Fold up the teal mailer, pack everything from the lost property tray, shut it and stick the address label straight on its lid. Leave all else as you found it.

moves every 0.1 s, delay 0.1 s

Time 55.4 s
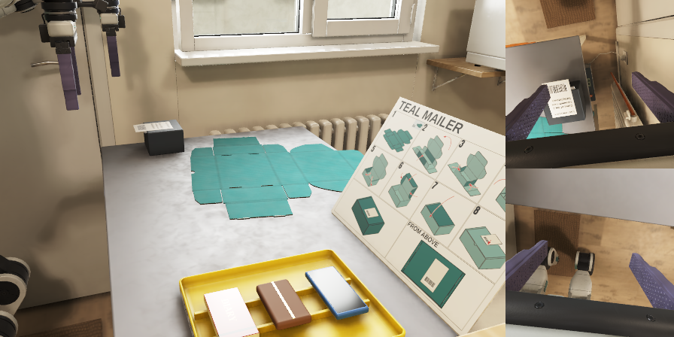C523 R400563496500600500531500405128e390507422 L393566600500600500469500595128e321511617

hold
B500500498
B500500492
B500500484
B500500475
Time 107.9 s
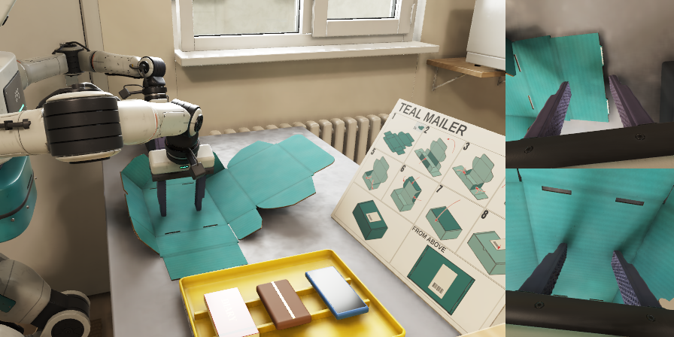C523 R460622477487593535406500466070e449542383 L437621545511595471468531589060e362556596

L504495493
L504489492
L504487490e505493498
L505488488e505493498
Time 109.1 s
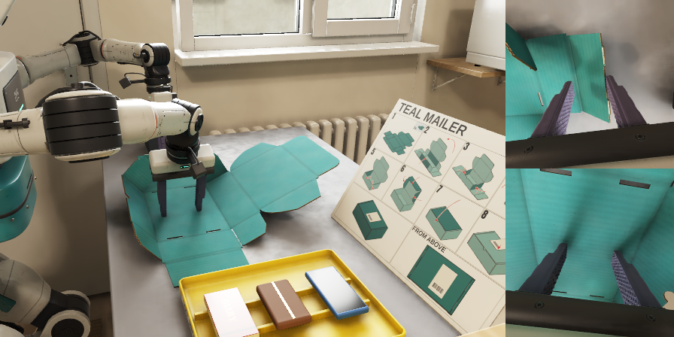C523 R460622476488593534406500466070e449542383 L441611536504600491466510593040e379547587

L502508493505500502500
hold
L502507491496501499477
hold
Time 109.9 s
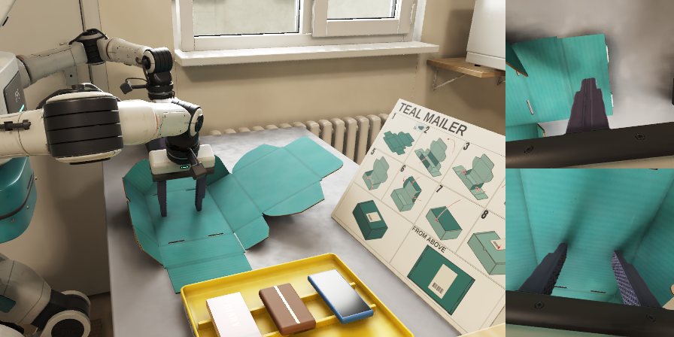C523 R460622477487593535406500466070e449542383 L442613533500600501466499594000e385545582

hold
hold
hold
R499509501 L500502503497500499540
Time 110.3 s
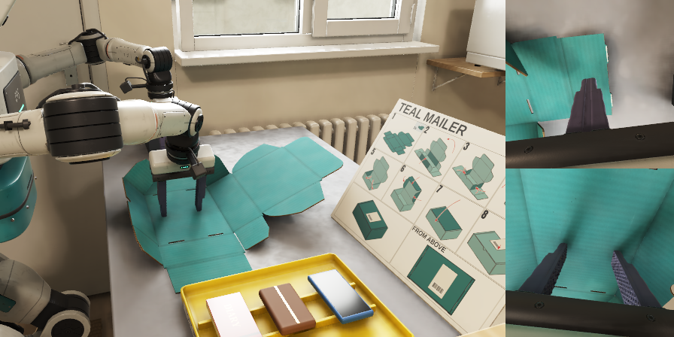C523 R460622477487593535406500466070e449542383 L442613533500600500466500594000e385545582

R499510501 L499502505495500498540
L499502507494500498540
L500502507494500499540
L500502507495500499530
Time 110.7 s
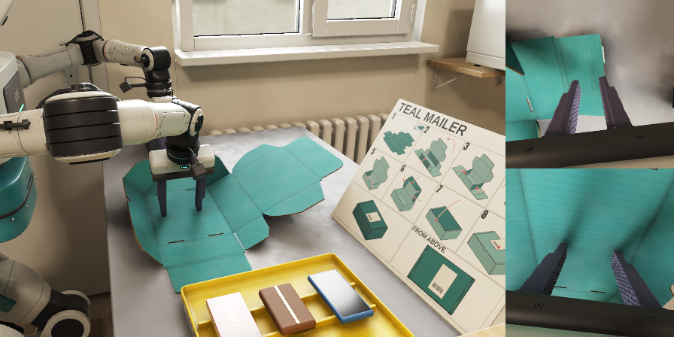C523 R460622477487593535406500466070e449542383 L441614535503600493466508594041e380547586

L500503506495500498500
L499509504493500497500
L500514503491500497500
L501515502490500497500
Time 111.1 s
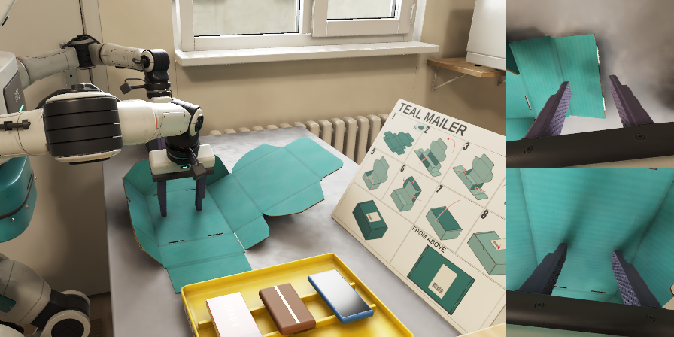C523 R460622477487593535406500466070e449542383 L441616538507598483467518593060e375550590

L501514500489500496500
L502509496493500497500
L504504492497500499500
L505501489e507496497
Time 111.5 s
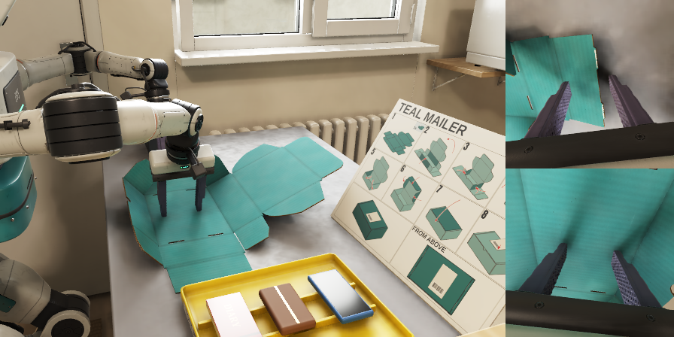C523 R460622477487593535406500466070e449542383 L441621537511595471468531590060e368556593

L504500490
L503495493
L503491495
L503488493
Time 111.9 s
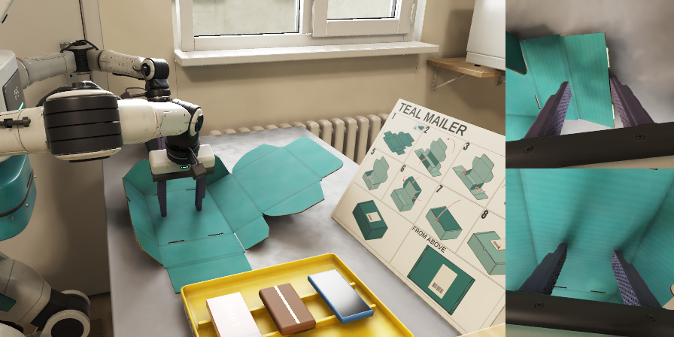C523 R460622477487593535406500466070e450541383 L442619533511595471468531590060e371554592

L504487492500500500500
L504488490500500501500
L504491490501500501500
L503495493
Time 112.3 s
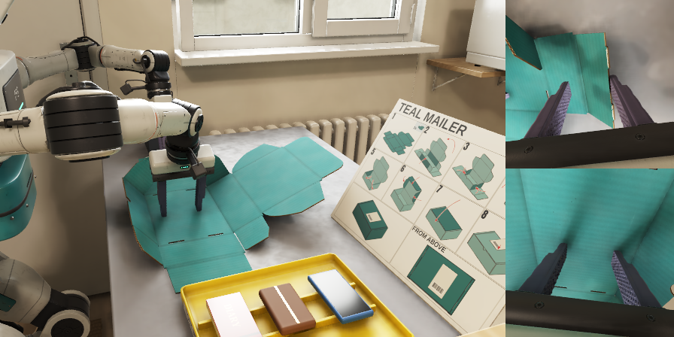C523 R460622477487593535406500466070e450541383 L443613530510595472467530590060e374552590

hold
hold
L501501500
L502501499500500500500
L503498495503500501500
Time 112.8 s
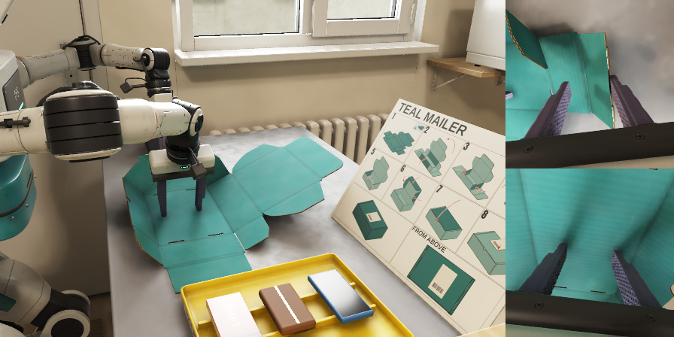C523 R460622477487593535406500466070e450541383 L444612529510596473468529590060e375551590

L504496490505500502493
L505497488507500503500
L505500489508500503482
L504503492509500503500
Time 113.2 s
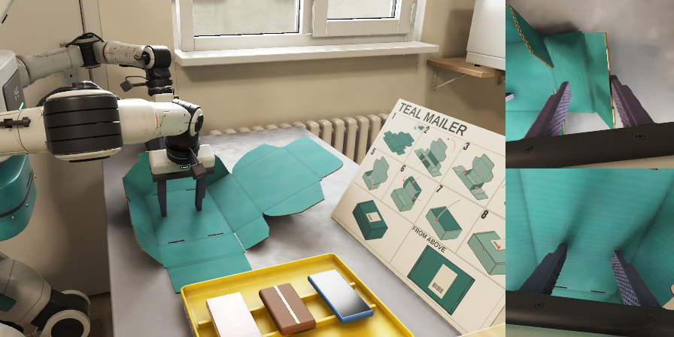C523 R460622477487593535406500466070e450541383 L445611525507598480467522592060e381548586

L503505495510500504475
L501506500511500504500
L500505503510500503500
L500503503506500502500
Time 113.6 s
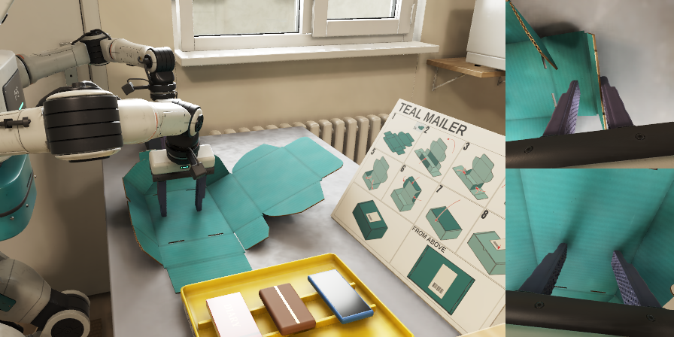C523 R460622477487593535406500466070e450541383 L446612523502600495466506594032e390545578

L501502502
hold
L501501500500500500488
L501501500
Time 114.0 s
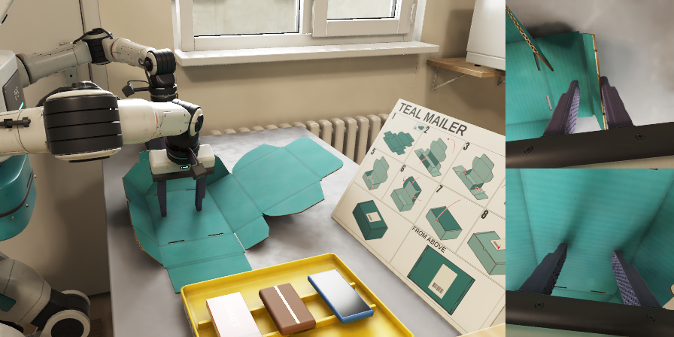C523 R460622477487593535406500466070e450541383 L445613524500600500466500594032e392544576

hold
hold
L501501500500500500480
hold
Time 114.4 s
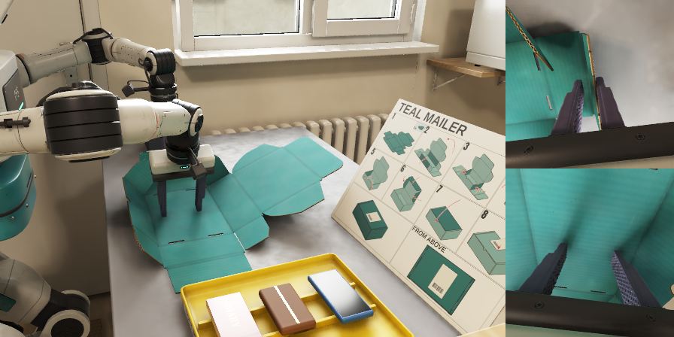C523 R460622477487593535406500466070e450541383 L446613524501600500466500594020e392544576

hold
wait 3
R499503501
R498497502 L500501501
R497496504 L498500505
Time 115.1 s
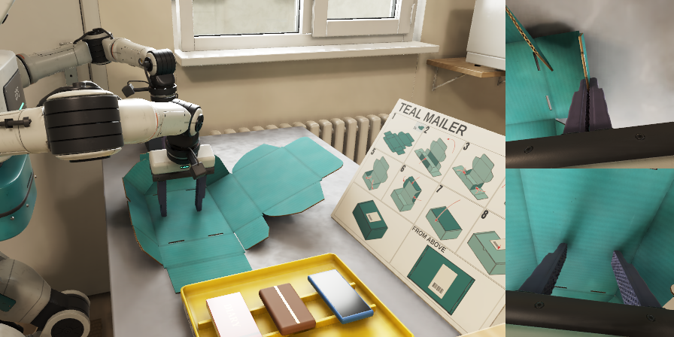C523 R460622477487593535406500466070e450541383 L446613524501600501466500594002e392544576

R498497505 L496500510
R498499506 L495500516500500501500
R498500507 L493501520e487498510
R497501507 L492501521
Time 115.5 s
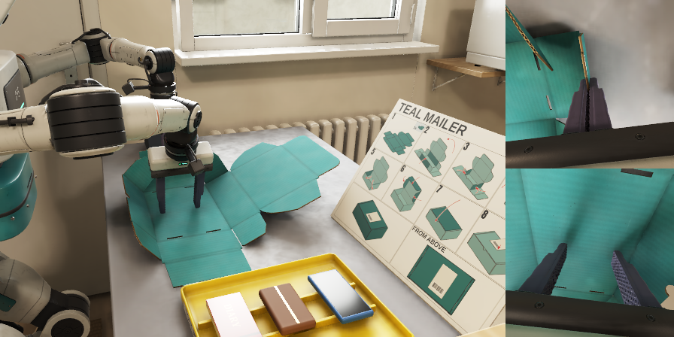C523 R459621479487593535406500466070e450541384 L444613529500600499466501594002e389544579

R497501505 L492500521
R499502503 L494500517
R500505501 L496501512
R500508500 L498502506
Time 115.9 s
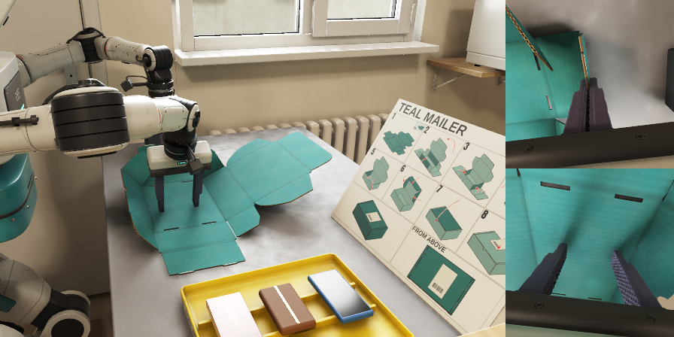C523 R458622481487593535406500466070e450541386 L441613537500600499466501594002e382544584

R500510500 L498500503
R500510499 L499493501
L500486500
L502479496
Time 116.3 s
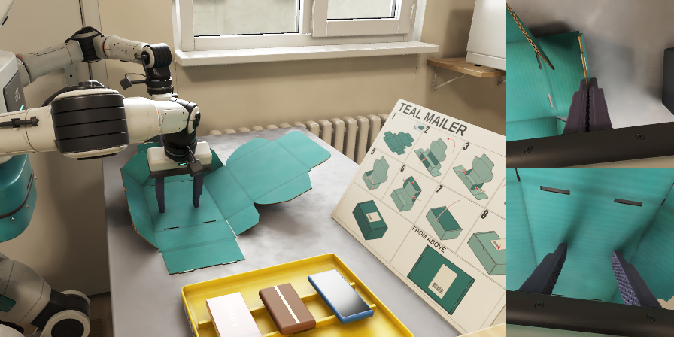C523 R458622481487593536406500466070e451542386 L441611537501600499466501594002e381544585

L503474492
L505473486
L507475482
L509478476
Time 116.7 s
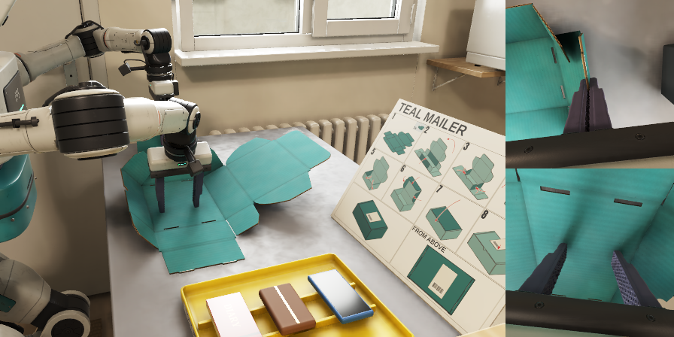C523 R458622482487592536406500466070e451542386 L442601533501600500466501594002e384540582

L511482471e519486478
L512489467e520488476
L513493466
L512499468
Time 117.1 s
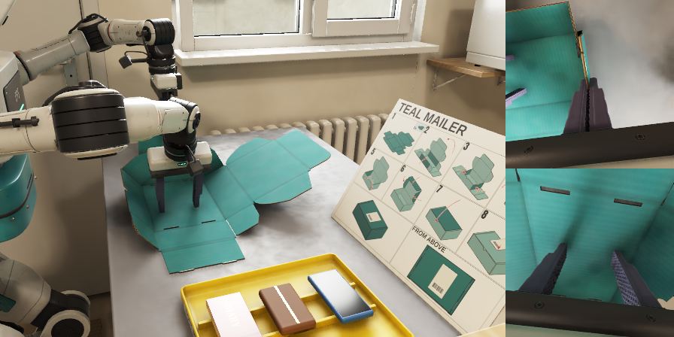C523 R458622482487592536406500466070e451542386 L447595520500600502466499594002e392534573

L511505472
L509507477
L506506483
L501501496
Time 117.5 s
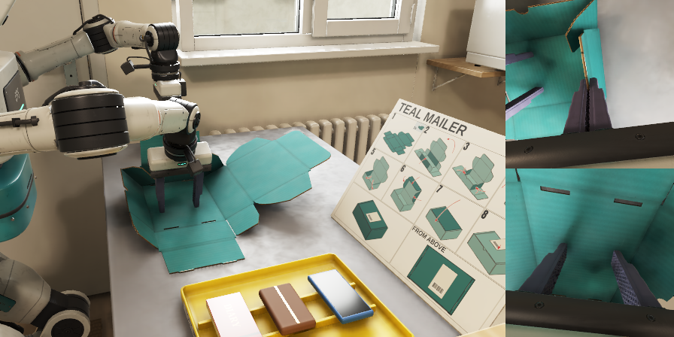C523 R458622482487593536406500466070e451542386 L451597510500600503466497594002e399534564

L497494510
L492492521
L490494528
L489499532
